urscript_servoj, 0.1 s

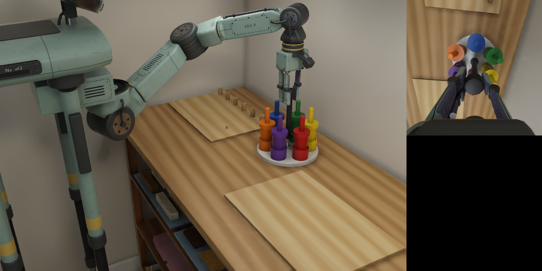R joints -22 118 83 73 -116 -104 -151, 752 -182 200, 0 0 -100, 100 9 0, 31. Torso joints 611. Base. Camera -53 -1269 747, 37 81 -45, 90 -43 -3
servoj([-0.3839, 2.0643, 1.4494, 1.2710, -2.0188, -1.8151, -2.6304])
rq_move(189)
set_torso([0.611])
set_base([0.000, 0.000, 0.0000])

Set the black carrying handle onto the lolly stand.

servoj([-0.3982, 2.0453, 1.4513, 1.3093, -2.0081, -1.7937, -2.6464])
rq_move(223)
